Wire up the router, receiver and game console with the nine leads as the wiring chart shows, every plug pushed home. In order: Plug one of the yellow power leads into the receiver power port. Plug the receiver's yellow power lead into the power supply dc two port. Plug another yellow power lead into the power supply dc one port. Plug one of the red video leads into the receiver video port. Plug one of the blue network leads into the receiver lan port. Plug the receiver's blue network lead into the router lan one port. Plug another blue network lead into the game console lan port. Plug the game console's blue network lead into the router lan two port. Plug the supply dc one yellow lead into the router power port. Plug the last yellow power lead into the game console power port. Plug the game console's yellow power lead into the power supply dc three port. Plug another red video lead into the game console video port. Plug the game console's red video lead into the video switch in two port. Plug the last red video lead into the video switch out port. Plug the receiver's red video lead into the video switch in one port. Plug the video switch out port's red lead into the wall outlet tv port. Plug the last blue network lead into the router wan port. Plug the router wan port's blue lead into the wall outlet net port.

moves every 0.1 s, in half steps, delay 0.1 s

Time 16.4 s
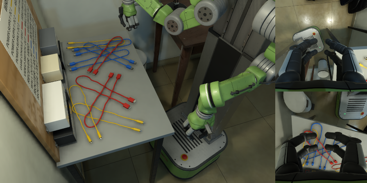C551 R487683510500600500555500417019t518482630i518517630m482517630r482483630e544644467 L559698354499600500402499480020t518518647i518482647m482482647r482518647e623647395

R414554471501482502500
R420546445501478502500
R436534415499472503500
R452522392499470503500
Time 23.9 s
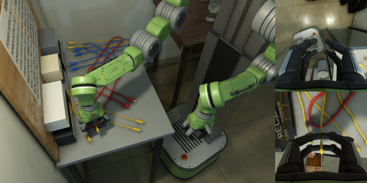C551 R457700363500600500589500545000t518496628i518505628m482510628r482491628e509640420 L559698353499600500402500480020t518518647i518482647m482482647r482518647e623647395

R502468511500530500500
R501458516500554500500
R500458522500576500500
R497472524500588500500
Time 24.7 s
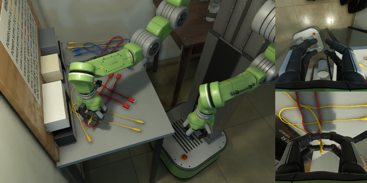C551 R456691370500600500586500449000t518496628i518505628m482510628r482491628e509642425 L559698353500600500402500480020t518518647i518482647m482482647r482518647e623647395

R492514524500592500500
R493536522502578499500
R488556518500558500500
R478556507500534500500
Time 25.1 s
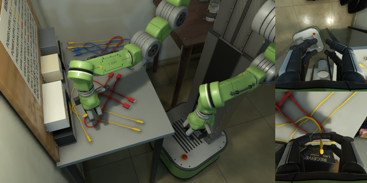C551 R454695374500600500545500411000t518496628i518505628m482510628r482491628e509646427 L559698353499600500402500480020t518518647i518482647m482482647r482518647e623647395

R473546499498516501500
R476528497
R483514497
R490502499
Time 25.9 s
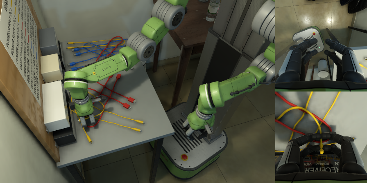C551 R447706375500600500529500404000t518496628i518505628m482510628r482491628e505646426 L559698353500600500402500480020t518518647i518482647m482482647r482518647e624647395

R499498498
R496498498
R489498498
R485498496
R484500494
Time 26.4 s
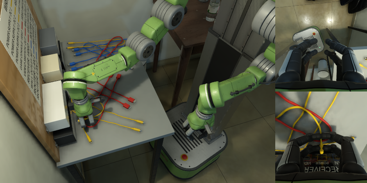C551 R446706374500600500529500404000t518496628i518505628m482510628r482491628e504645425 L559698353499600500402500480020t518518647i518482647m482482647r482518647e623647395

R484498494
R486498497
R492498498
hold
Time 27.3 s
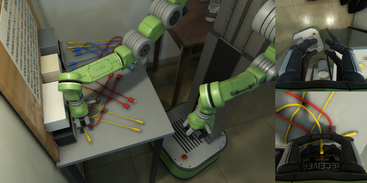C551 R442706373500600500529500404000t518496628i518505628m482510628r482491628e501642423 L559698353499600500402499480020t518518647i518482647m482482647r482518647e623647395

R485498496
R482498495
R483498497
R481498496
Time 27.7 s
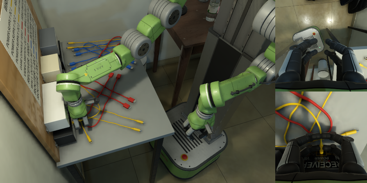C551 R441706372500600500529500404000t518496628i518505628m482510628r482491628e499640422 L559698354499600500402499480020t518518647i518482647m482482647r482518647e623647395

R486498497
R492498498
R496498501
R498498501
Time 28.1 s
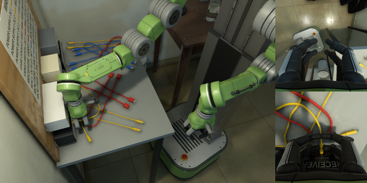C551 R441706372500600500529500404000t518496628i518505628m482510628r482491628e500640422 L559698354499600500402499480020t518518647i518482647m482482647r482518647e623647395

R498498501
R498498501
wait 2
Rt501519483i500470472m500469475r500531474
Rt501508493i500484488m500482489r500518489
Rt500493501i500504500m500499500r500500499
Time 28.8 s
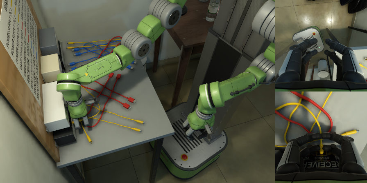C551 R441706372500600500529500404000t519495628i518505628m482510628r482491628e500641423 L559698353499600500402500480020t518518647i518482647m482482647r482518647e623647395

Rt500488502i500512502m500507502r500493502
Rt500488502i500515502m500508502r500492502
Rt500491501i500513502m500508502r500492502
Rt499498500i500504501m500503501r500497501
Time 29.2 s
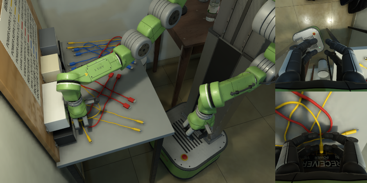C551 R441706372499600500529500404013t519485630i518514630m482515630r482485630e500641422 L559698353500600500402500480020t518518647i518482647m482482647r482518647e623647395

hold
R504494502i500498500m500499500r500501500
R507486503t500501500r500501500
R515476504
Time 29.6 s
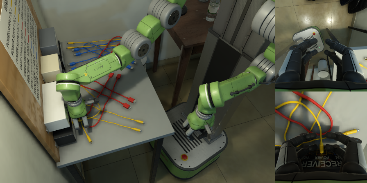C551 R441706372500600500529500404020t518482630i518518631m482518631r482482631e500641423 L559698353499600500402500480020t518518647i518482647m482482647r482518647e624647395

R530466509
R542466501
R547472481
R539486455
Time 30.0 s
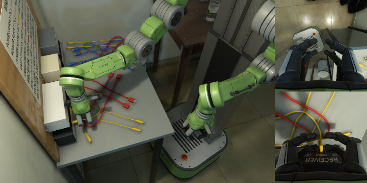C551 R446700373499600499529500404018t518483630i518517631m482517631r482483631e504644424 L559698353500600500402500480020t518518647i518482647m482482647r482518647e623647395

R525506433502498499500
R513518433
R505522453
R503518476
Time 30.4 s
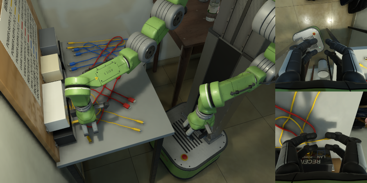C551 R452700361500600501530501405018t518483630i518517631m482517631r482483631e505640417 L559698353500600500402500480020t518518647i518482647m482482647r482518647e623647395

R503508493
hold
hold
hold
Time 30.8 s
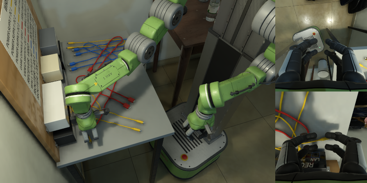C551 R453702357500600500530500405018t518483630i518517631m482517631r482483631e504638415 L559698353499600500402500480020t518518647i518482647m482482647r482518647e624647395

R494506499500490500500t500504500i500495500m500495500r500505500
R491514497500478500500
R488522493500470500500t500504500i500495500m500495500r500505500
R486528493500468500500t500503500i500496500m500496500r500504500
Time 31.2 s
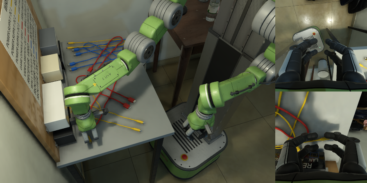C551 R452704357500600500537500407012t518486630i518514631m482514631r482486631e503637414 L559698353500600500402500480020t518518647i518482647m482482647r482518647e623647395

R489530495498476501500t500501499i500495498m500495498r500505498
R496526498498486501500t500509494i500484490m500484490r500516490
R504518502t500500499i500498499m500498499r500502499
R511508505t500506497i500491495m500491495r500509495
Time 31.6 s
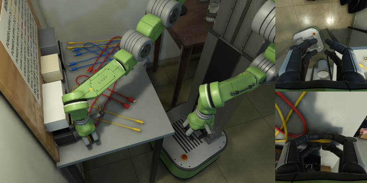C551 R449711355500600501553500415000t518490628i518506628m482507628r482494628e500633411 L559698353500600500402500480020t518518647i518482647m482482647r482518647e624647395

R523504509t500498503i500506504m500504503r500496503
R531500511
R535498513
R536500514m500503501r500497501
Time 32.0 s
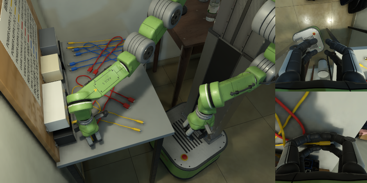C551 R454712357500600500554500416002t518490630i518508630m482509630r482491630e506640415 L559698353500600500402500480020t518518647i518482647m482482647r482518647e624647395

R532498512i500502501
R525494509
R513486506
R504476502
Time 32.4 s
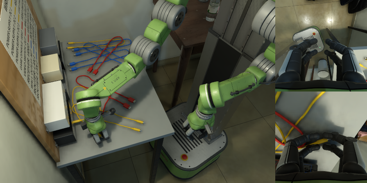C551 R460711359500600500554500416005t518490631i518510631m482511630r482489631e510645418 L559698353500600500402500480020t518518647i518482647m482482647r482518647e623647395

R498474501
R497480499
R498488501m500499500
hold
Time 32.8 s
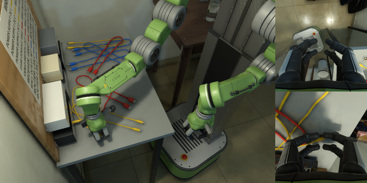C551 R460707359500600500554500416005t518490631i518511631m482511631r482489631e510644418 L559698353499600500402500480020t518518647i518482647m482482647r482518647e623647395

hold
hold
R499498503500486500500t500497500i500503500m500504500r500497500
R499498503500470500500t500493500i500507500m500507500r500493500
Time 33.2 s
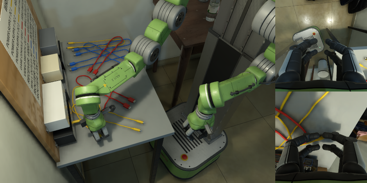C551 R459706359500600500555500416006t518489631i518511631m482510630r482489631e509644418 L559698353499600500402500480020t518518647i518482647m482482647r482518647e623647395

R499496506500448500500r500494500
R498494508500428500500
R497492509500416500500m500502500
R497494509500412500500
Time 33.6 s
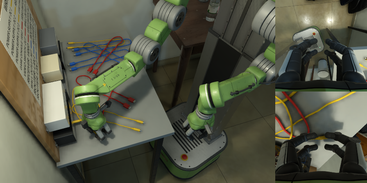C551 R459706360500600500585500448019t518483631i518517631m482517631r482483631e509643418 L559698353499600500402500480020t518518647i518482647m482482647r482518647e623647395

R497494509500412500500
R498494508500420500500
R497496507500438500500
R498496504500460500500
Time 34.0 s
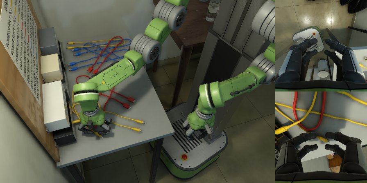C551 R458705361500600500600500501019t518482631i518518631m482517631r482483631e509643419 L559698353500600500402500480020t518518647i518482647m482482647r482518647e623647395

R501498504500480500500
hold
hold
hold
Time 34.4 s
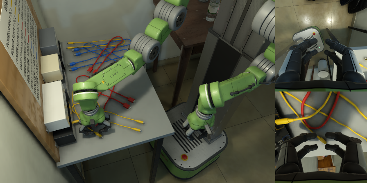C551 R458705362500600500598500520019t518482631i518518631m482517631r482483631e509643419 L559698353499600500402500480020t518518647i518482647m482482647r482518647e623647395

R500486500500488500500
R498474501500474500500
R496466501500454500500
R492468503500436500500
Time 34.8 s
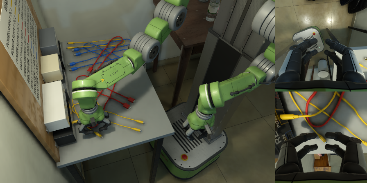C551 R457701362500600500594500533019t518482631i518518631m482517631r482483631e509642419 L559698353500600500402500480020t518518647i518482647m482482647r482518647e623647395

R489486502500430500500
R488510501500434500500
R490520499500452500500
R493520500500470500500
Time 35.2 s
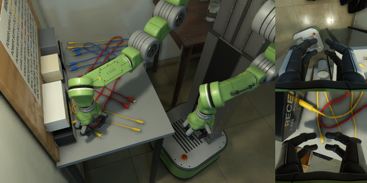C551 R455701361500600500565500576019t518482631i518518631m482517631r482483631e507638418 L559698353499600500402500480020t518518647i518482647m482482647r482518647e623647395

R498514501
R499502503498496501500
hold
hold
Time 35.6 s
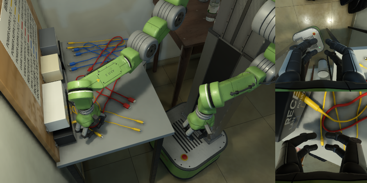C551 R454702361500600500560500580019t518482631i518518631m482517631r482483631e506639418 L559698353499600500402500480020t518518647i518482647m482482647r482518647e623647395

R506504498
R513512494
R519522492
R522528493
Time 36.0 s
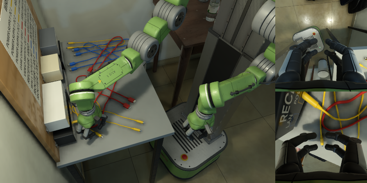C551 R456705360500600500560500580019t518482631i518518631m482517631r482483631e508640418 L559698353500600500402500480020t518518647i518482647m482482647r482518647e623647395

R517530493
R511528498
R504522499
R501516502
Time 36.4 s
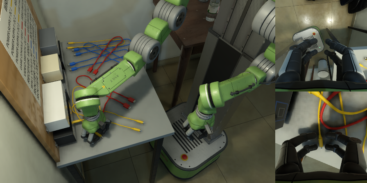C551 R459711359500600500560500580019t518482631i518518631m482517631r482483631e509641418 L559698353499600500402500480020t518518647i518482647m482482647r482518647e623647395

R498506504
R494506509
R484506513
R481506518
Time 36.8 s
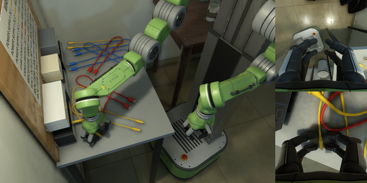C551 R458712359500600500560500580019t518483630i518517630m482517630r482483630e508641417 L559698353499600500402499480020t518518647i518482647m482482647r482518647e623647395

R482506517m500500501
R487504513t501499501r500499501
hold
Rm500501501
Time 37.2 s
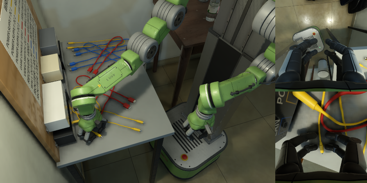C551 R454712361500600500560500580018t519483630i518517630m482517630r482483630e506641418 L559698353499600500402500480020t518518647i518482647m482482647r482518647e623647395

Ri500501501
hold
Rt500502501i500498501m500498501r500502501
Rt499505501i500496501m500496501r500504501
R500506507i500495500m500495500r500505500
Rt500504500i500495500m500495500r500505500
Rt500503500i500495500m500495500r500505500
